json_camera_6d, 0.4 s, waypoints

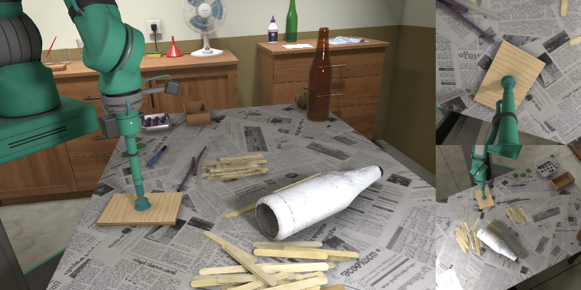R -150 123 639, 6 91 41, 57 31 -76, 40. Camera 1122, -6 -91 -41
{"arm": {"position": [-0.150, 0.123, 0.639], "rotation": [0.820, -0.276, 0.501, 0.569, 0.306, -0.764], "gripper": 0.040}}

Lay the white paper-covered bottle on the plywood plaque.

{"arm": {"position": [-0.115, 0.075, 0.614], "rotation": [0.807, -0.326, 0.492, 0.562, 0.171, -0.809], "gripper": 0.040}}
